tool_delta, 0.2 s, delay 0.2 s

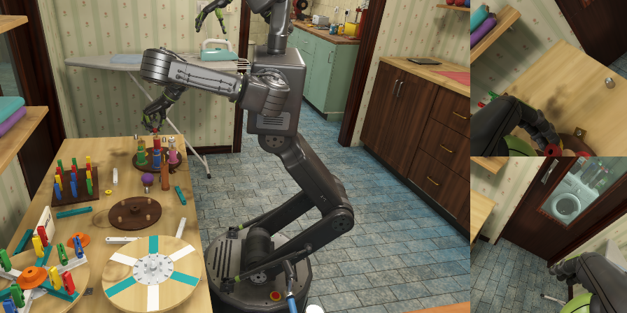R -93 231 1549, 0 100 0, -100 0 6, 96, tips 15 -12 123, 21 106 124, 4 106 125, -13 107 122, -28 104 102. L -280 548 1184, 0 100 0, 99 0 11, 13, tips 15 -34 124, 23 -61 125, 6 -62 125, -10 -42 56, -22 -42 51. Base. Camera 1437, 3 49 87, 100 -5 0

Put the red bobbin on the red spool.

R500500500500500500500 L500504504500500500487t500491497i499504499m501505498r499500501l500500500 B500500500
